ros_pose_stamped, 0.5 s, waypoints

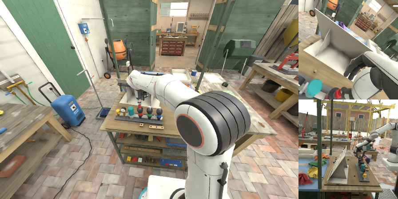R 625 300 195, -1 2 -100, 99 -12 -1, 34, tips 21 40 176, 33 95 178, 9 95 178, -14 57 94, -31 56 84. Base. Head 6 40. Camera 24 166 712, 77 9 -64, 11 -99 0
pose: {position: {x: 0.6246, y: 0.2998, z: 0.1947}, orientation: {x: -0.748, y: -0.664, z: -0.004, w: 0.011}}
gripper: {position: 0.0338}
thumb: {thumb_x: 0.0212, thumb_y: 0.0401, thumb_z: 0.1758}
index: {index_x: 0.0332, index_y: 0.0951, index_z: 0.1781}
middle: {middle_x: 0.0092, middle_y: 0.0952, middle_z: 0.1780}
ring: {ring_x: -0.0138, ring_y: 0.0566, ring_z: 0.0937}
little: {little_x: -0.0306, little_y: 0.0555, little_z: 0.0841}
base: {forward: 0.0000, left: 0.0000, turn_left: 0.000}
head: {pan: 0.113, tilt: 0.692}

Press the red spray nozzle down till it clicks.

pose: {position: {x: 0.6252, y: 0.2948, z: 0.2097}, orientation: {x: -0.749, y: -0.663, z: -0.006, w: -0.003}}
gripper: {position: 0.0434}
thumb: {thumb_x: 0.0213, thumb_y: 0.0300, thumb_z: 0.1790}
index: {index_x: 0.0332, index_y: 0.0956, index_z: 0.1774}
middle: {middle_x: 0.0092, middle_y: 0.0952, middle_z: 0.1781}
ring: {ring_x: -0.0139, ring_y: 0.0569, ring_z: 0.0930}
little: {little_x: -0.0304, little_y: 0.0555, little_z: 0.0839}
base: {forward: -0.0001, left: 0.0001, turn_left: 0.000}
